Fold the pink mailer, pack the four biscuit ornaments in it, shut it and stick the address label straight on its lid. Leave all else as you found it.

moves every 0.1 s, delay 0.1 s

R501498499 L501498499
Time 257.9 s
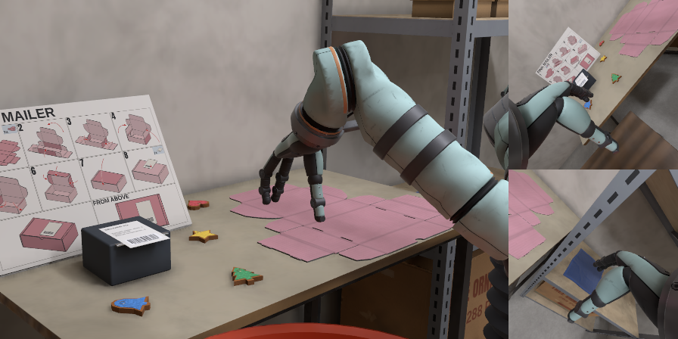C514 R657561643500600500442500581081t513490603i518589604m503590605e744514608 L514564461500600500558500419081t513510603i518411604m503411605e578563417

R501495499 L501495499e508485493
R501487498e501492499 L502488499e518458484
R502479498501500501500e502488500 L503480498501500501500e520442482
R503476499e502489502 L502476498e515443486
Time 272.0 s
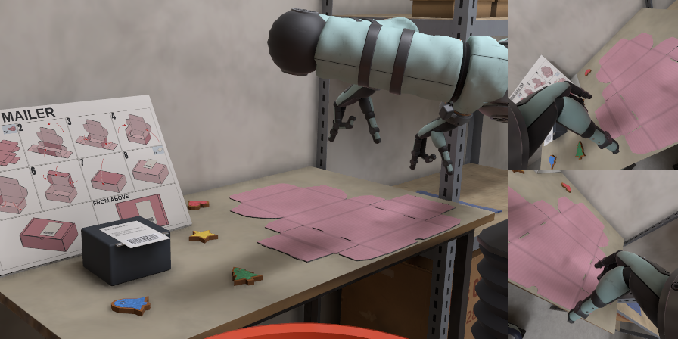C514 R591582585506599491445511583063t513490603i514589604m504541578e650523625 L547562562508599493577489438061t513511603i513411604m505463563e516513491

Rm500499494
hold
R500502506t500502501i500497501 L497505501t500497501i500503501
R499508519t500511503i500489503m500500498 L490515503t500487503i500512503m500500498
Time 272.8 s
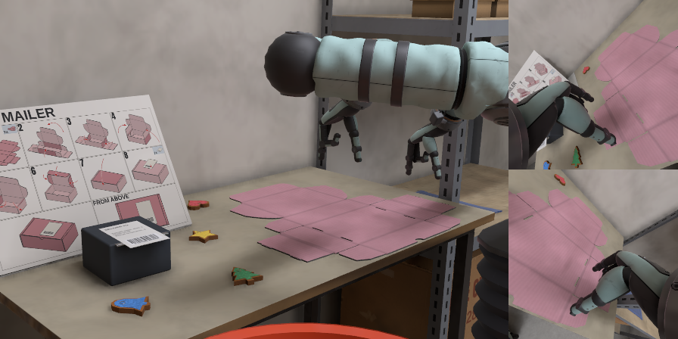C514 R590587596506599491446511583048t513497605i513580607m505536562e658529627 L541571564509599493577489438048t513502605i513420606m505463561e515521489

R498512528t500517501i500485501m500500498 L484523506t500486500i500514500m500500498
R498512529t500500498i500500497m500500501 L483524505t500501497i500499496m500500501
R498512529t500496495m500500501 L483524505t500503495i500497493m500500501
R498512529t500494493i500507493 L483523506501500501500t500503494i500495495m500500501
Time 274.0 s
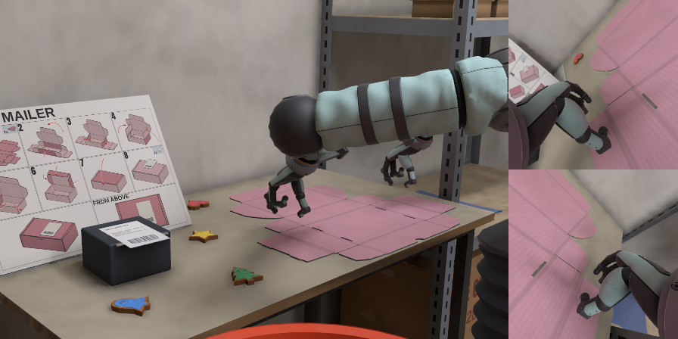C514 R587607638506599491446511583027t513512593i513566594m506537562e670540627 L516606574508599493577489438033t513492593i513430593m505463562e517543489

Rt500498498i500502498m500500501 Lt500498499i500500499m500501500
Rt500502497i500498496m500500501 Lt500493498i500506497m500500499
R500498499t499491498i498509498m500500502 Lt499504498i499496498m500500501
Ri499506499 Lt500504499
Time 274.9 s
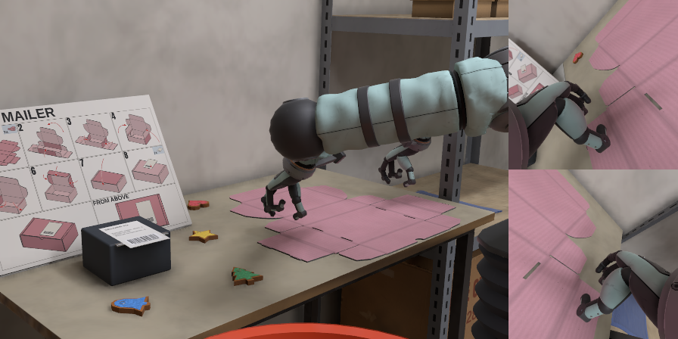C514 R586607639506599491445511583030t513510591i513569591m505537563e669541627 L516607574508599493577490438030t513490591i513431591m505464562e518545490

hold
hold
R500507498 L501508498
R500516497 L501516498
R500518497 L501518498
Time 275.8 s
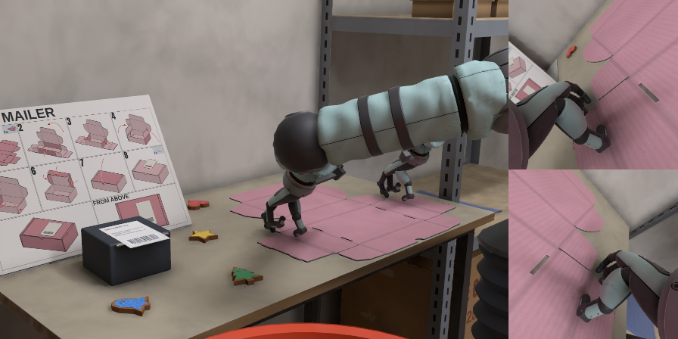C514 R586616638506599491445511583030t513510591i513569591m505537563e668547626 L516616573508599493577490438031t513490591i513431591m505464562e519550490

R503501490i500500501 L510501496i500500501
R509501486 L513501490
R515501482e509498501 L516501484
R519501478 L521502479500499499500
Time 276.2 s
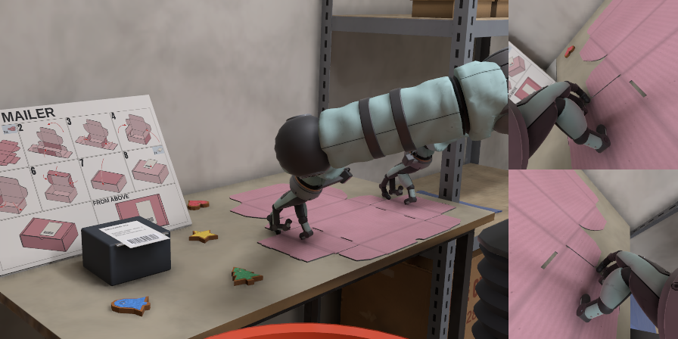C514 R587617635505600492446510583031t513510591i513570590m505537563e669547625 L519617572507600494578490438031t513490591i513430590m505464562e519551489

R522501475i500498502 L523502475499498499500i500502502
R523501475 L523502474
R522502476 L523502475499499499500i500503502
R520502478i500497501 L521502477499499499500e499501491
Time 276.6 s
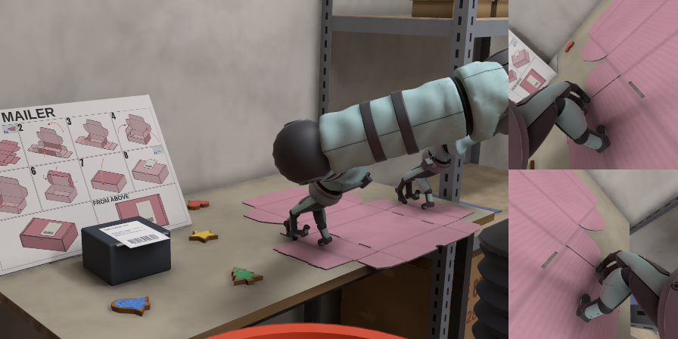C514 R595617626505600492445509583031t513510591i513570591m505537563e676547626 L527617564507600495579491439031t513490591i513430591m505464562e518551482

R518502481 L518502481
R511502488 L511502488i500503501
R505502495
Ri500497501
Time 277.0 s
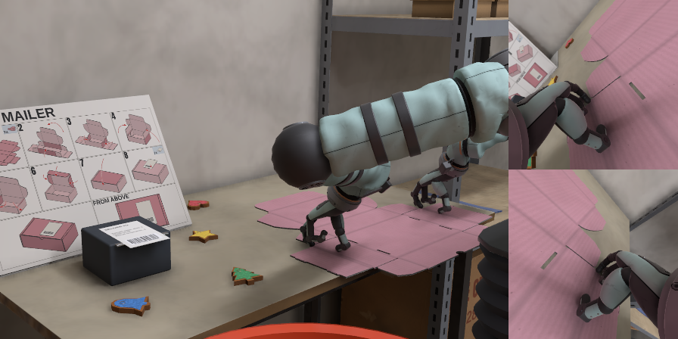C514 R602617618505600492445509583031t513510591i513570591m505537563e680547626 L535617555507600495579491440031t513490591i513430592m505464562e518552478

hold
Li501503501
R502501500498499499500 L499501497498500499500
R502500503498498498500 L496500497497501498500i500503501
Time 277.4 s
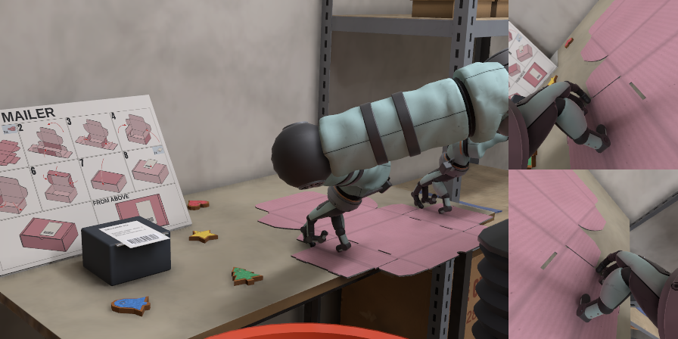C514 R602617618505600492445510583030t513510591i513569591m505537563e680547626 L535617555507600495579491440031t513490591i513431591m505464562e518552478

R502499504498498497500 L494499497497502498500
R501498505499498497500 L493498498497502499500
R498499506500498496500 L493499502496502501500
R495500506502499495500i500502500 L494500506495501502500i500498501
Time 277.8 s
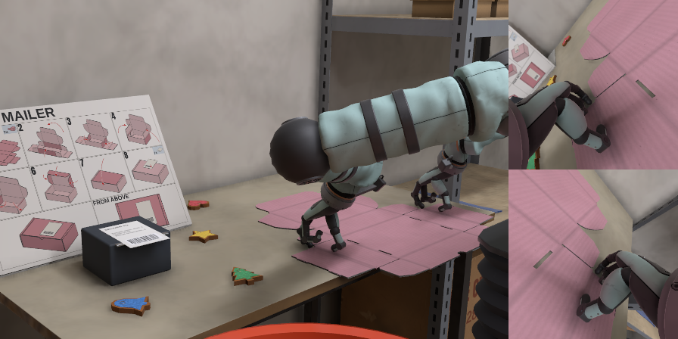C514 R603616620509599490443513581029t513510591i513566592m505537563e680546626 L533616555509599490577487438029t513490591i513435592m505464562e517550478

R493501506503500495500i500503500 L495500508495501503500i499497501
R492501505503499496500i499504501 L495501508496501503500i499495501
R493501501502499497500i499505501 L499501507498500502500
R494500497i499506501 L504501505499500501500i499493501
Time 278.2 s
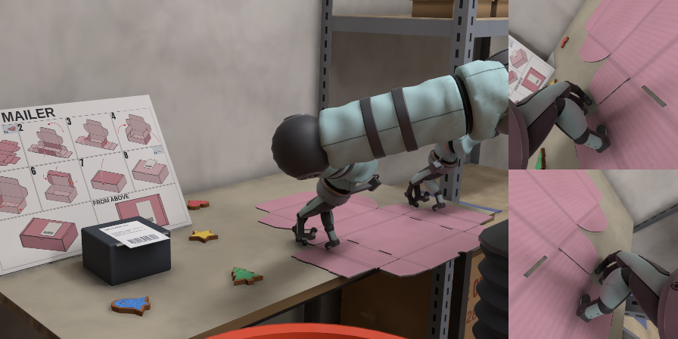C514 R600617622516599494443514581028t513510591i513565591m505537563e675546626 L530616558504599484577486438028t513490591i513435591m505464562e518549483

R494500494i499507501 L506501505
R494501494 L506501505i499494501
Ri499505502 L505501504
R497501496498500501500 L504501503501501498500
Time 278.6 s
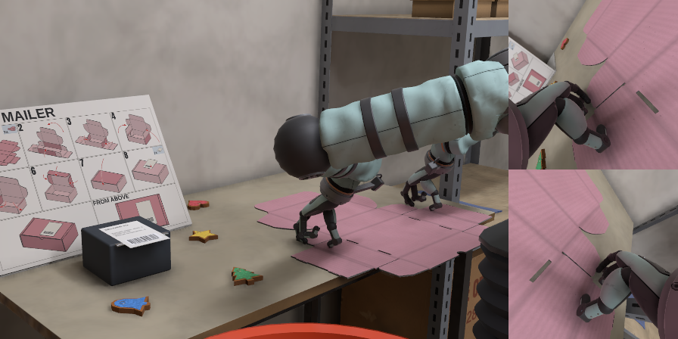C514 R598616621516599495444513582031t513510591i513570591m505537563e672546626 L532616559503599484578487438031t513490591i513431591m505464562e519550486

R497502497494500506500e508499501 L503501503506500494500
R498501498490500512500i500502501 L502501502511499489500
R498500498489501515500i500501501 L502500502514499487500
R498499497488501515500 L503499502515499487500i500500501
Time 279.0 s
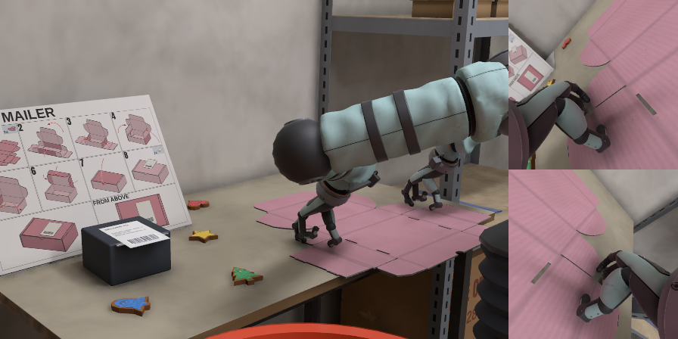C514 R598616621503599486444513582032t513510591i512572591m505537563e677546626 L532616560513599496578487439032t513490591i512428591m505464562e518551481

R498496496488501515500 L504496501514499488500i500502501
R498493495489501515500i501497501 L505493501514499489500
R497487493492501512500i501494500 L507487503511500491500i501506500
R495481491495500508500i502492500 L510481505508501494500i502508499e498493495
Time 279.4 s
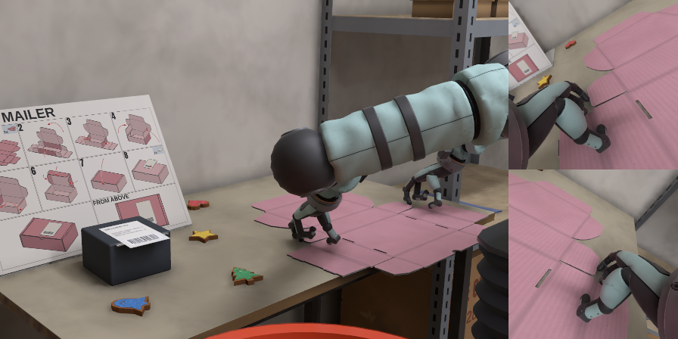C514 R597614621482594472444514582034t513510591i512576592m505537563e687546625 L532614560529594516578486439034t513490591i512424592m505464562e518552470

R491479488497498505500i502490499 L512479508505501496500i502510499
R490481487i502489500 L514481509i502511500
R492484489499497499500i502489500 L512484507499503499500i502511500
R496488493500497497500 L507488503497503501500
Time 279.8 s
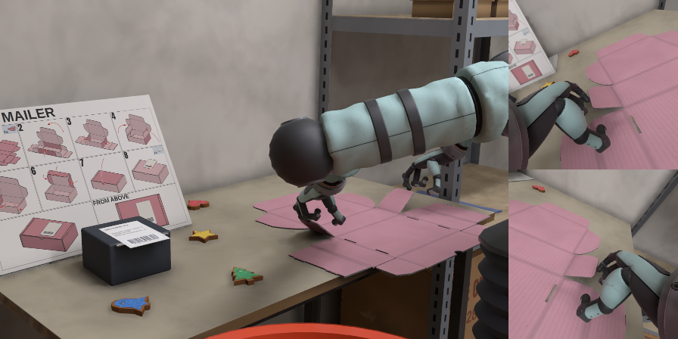C514 R594606619476592470445513582031t513510591i513571590m505537563e689543626 L534606563532592522579487440032t513490591i513428590m505464562e517548469

R503494499503495494500i501495501 L501494496494505504500i501505501
R510499505506493492500i500500501 L495499490492507506500i500500501
R514508507506494492500i499504500 L492508487493507506500i499496501
R513515507505495494500i499505500 L491515487494505505500i499495500
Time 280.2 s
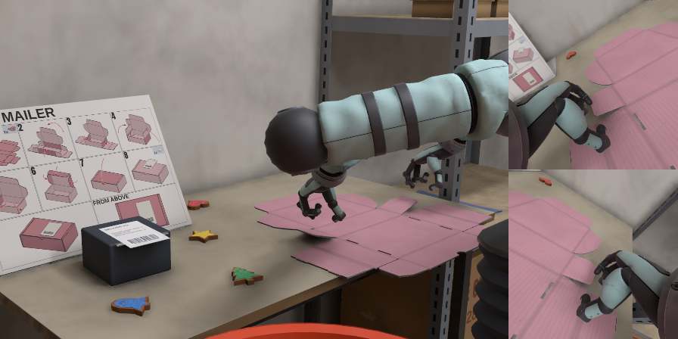C514 R596604619485595473440514579028t513510591i514564592m505537563e688540627 L534604561528595513575486435028t513490591i514436591m505464562e516545471

R508511504 L495511492497503503500
L498502498499501501500
R501499500500500499500 L500499499
hold
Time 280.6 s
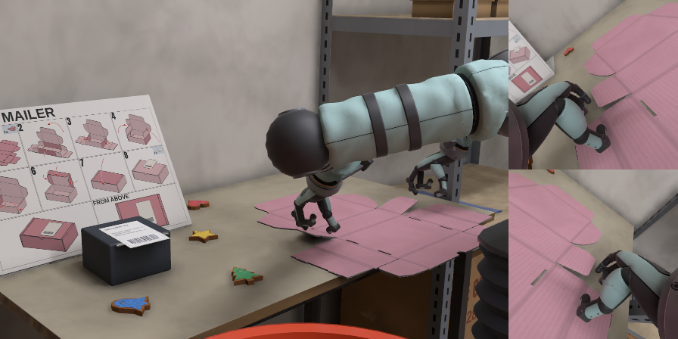C514 R599609621492597476438514577030t513510591i513569592m505537563e688541626 L531608558524597506572486432030t513490591i513431591m505464562e516545470

hold
R499511498e495505500 L501511499
R498522497 L501522500
R495517495 L505517503
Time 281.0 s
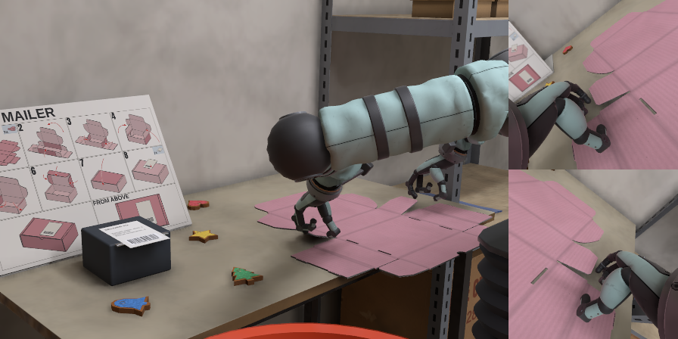C514 R599611621493597476438514577030t513510591i513569592m505537563e687542626 L532611558524597506572486432031t513490591i513431591m505464562e516547470

R491507491 L509506507
R491494490 L510495508
R491485489 L511485508
R490481488500499500500 L512481509500500500500
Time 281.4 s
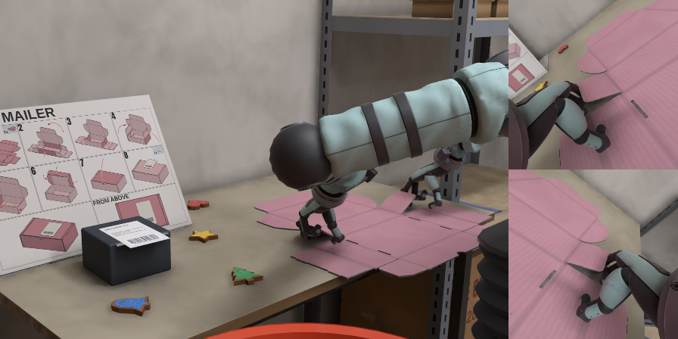C514 R595614618492597476438514577031t513510591i513570592m505537563e684545626 L535614561524597506573486433031t513490591i513430591m505464562e517551473

R488480487 L514480511
R486481485499499501500i500499500 L516481512501500499500
R486483482498500503500i500499500 L518483513503500498500e500496515
R483488481497500504500 L519488516504500496500
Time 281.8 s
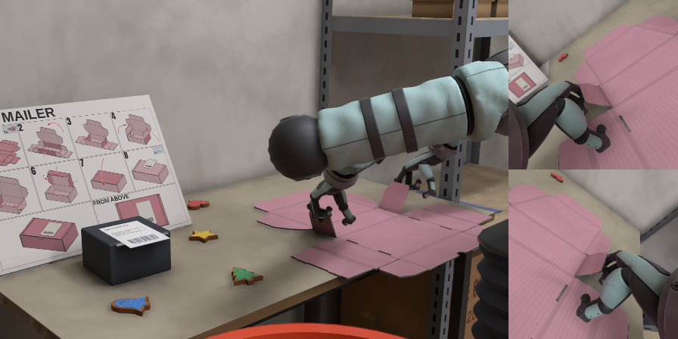C514 R590606612491596475437514577030t513510591i513569592m505537563e679543627 L541606566525597508573487433031t513490591i513431591m505464562e517549478

R480494482495500505500 L520495518505499495500
R480501483494501507500 L519501519506499495500i500501501
R481507483494502508500 L518507519507499494500
R484513485494501508500 L516513516508499493500
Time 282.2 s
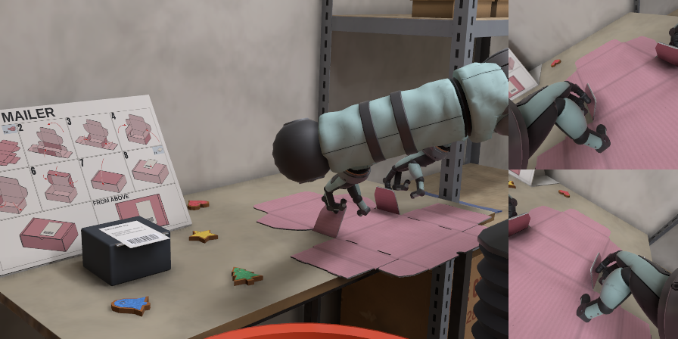C514 R581605604482593468437514577030t513510591i513569591m505537563e673547626 L549605575532593516573486433030t513490591i513431592m505464562e519551485

R487517487494501507500i500499499 L513517511507499494500
R491518490495501506500 L510518508506499495500
R494517493497501505500e498515493 L507516505505499496500i500499500
R497510496i500501500 L504509502
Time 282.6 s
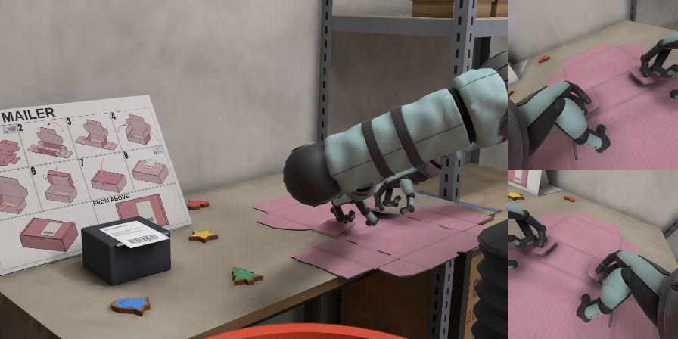C514 R575613599473588461437515576030t513510591i513568590m505537563e671556623 L555613580540588525573486433030t513490591i513432592m505464562e523560486

R500500498i500501501 L501500499i500499500
R504487503502500498500 L498488497498500502500
R506474508504499495500i500501502 L493476495495501504500i500499500
R507469509505499494500 L491469493494501505500
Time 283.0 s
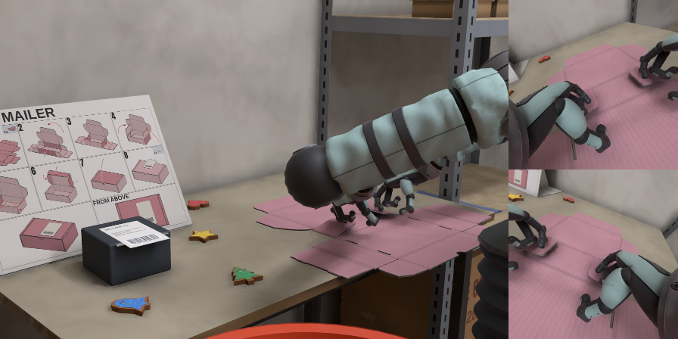C514 R575610600473589463437514577030t513510591i513569591m505537563e671556623 L554610580538589524573487433031t513490591i513431592m505464562e523561486

R508468509505499493500 L490467492494501506500e489470505
R511469511507498491500i500500499 L489469489491502508500
R511473513509496489500t500498502i500503502 L488473487490503510500t500502502i500498503
R501483512509492492500t500497502 L494483489494503510500t500503502
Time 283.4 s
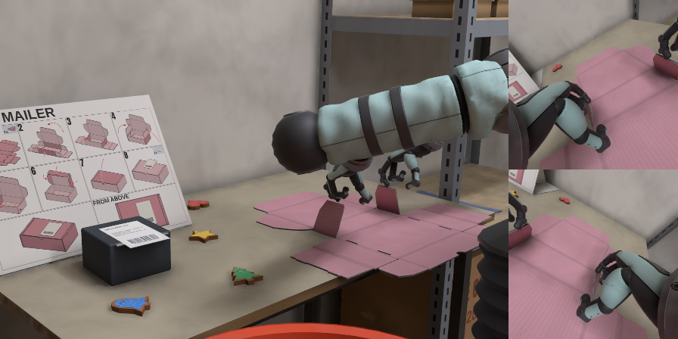C514 R579599604483594469437514577030t513510591i513569592m505537563e670544626 L550599576531594515573487433031t513490591i513431591m505464562e518549488

R488492510508489497500 L503492491499502510500t501503502i500498503
R482496508506488499500t500496504i500503504 L506496493501502510500t500504504i500497504
R481497508506487500500t500497503i500502502 L507497494502503509500t499503503i500498502
R481497508506487500500t500496505i500504505 L508498494502503509500t499504505i500496505
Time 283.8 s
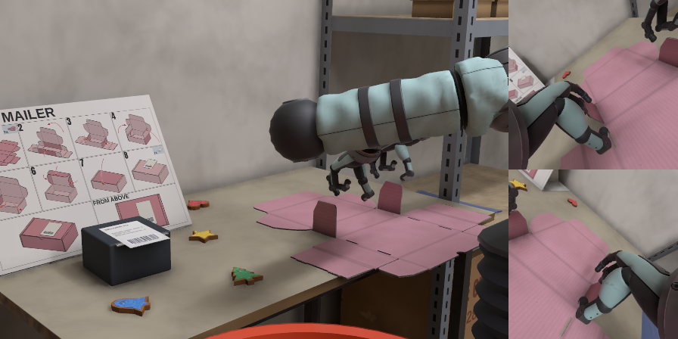C514 R575595610494598479427510568036t513506593i513573595m505537563e666540627 L549595572516598511572496431036t514494594i513427595m505464562e518545489

R482497508506488500500i500502503 L508498493502502510500i500497503
R482497507507488500500t500495506i500505506 L508498493502502510500t500505506i500495506
R482497508507487500500t500498502i500502502 L507498494502502509500t500501502i500498502
R482498508506487500500t500496505i500503505 L507498494502503509500t500504505i500496505
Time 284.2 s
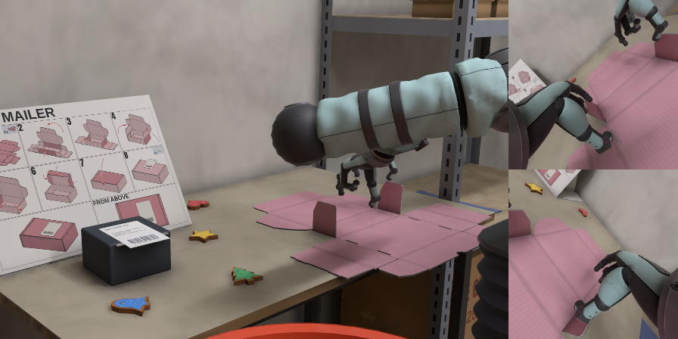C514 R566594614498599489414504551045t513501600i513579602m505537563e660539626 L552594570501599514568510428045t513500601i513421602m505464562e518546490

R482497508506488500500t500498503i500501503 L507497493502503509500t500502502i500499502
R482497508506488500500t501495503i500505502 L507497493502502510500t501506503i500495502
R484497507506488501500 L507498494502502509500t500504501
R491497504504493501500t500496500 L505498496502501505500t500503500
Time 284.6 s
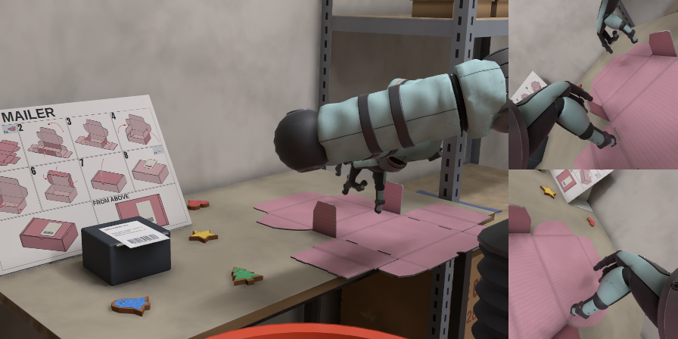C514 R558594618500600497406501534051t513496604i513583605m505537563e653539624 L554594567487598518563522426053t513505605i512415605m505464562e519549491

Rt499498500
Lt500501500
R501499499
L501499500 B499500500
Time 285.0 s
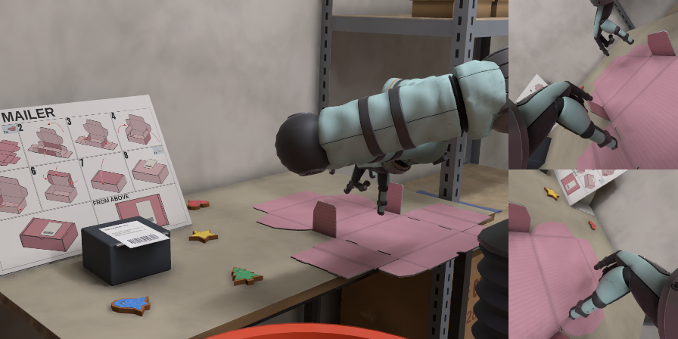C514 R556594619500600500405500530055t512493604i513585605m505537563e651539624 L554594567485597519562525426054t513507604i512416605m505464562e520550491

B491501500
B478501501
B464501502
B452501502
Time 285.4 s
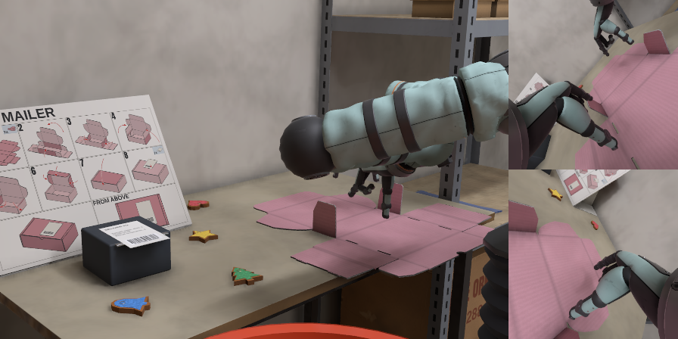C514 R559595615500600499405500530055t512493604i513585605m505537563e654539620 L558595563485597518563524426055t513507604i512416605m505464562e523550488

B446501501
B446501501
B451501502
B460501502
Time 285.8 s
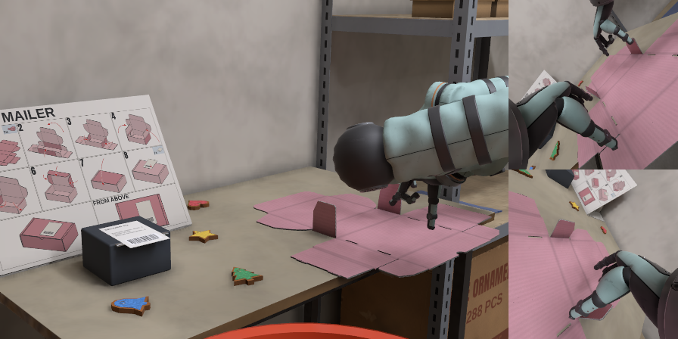C514 R576593595499600500404499529055t512493604i513585605m505537563e669539603 L575593543484597519563525426054t513507604i512416605m505464562e538550470

B474500501
B489500500
hold
hold
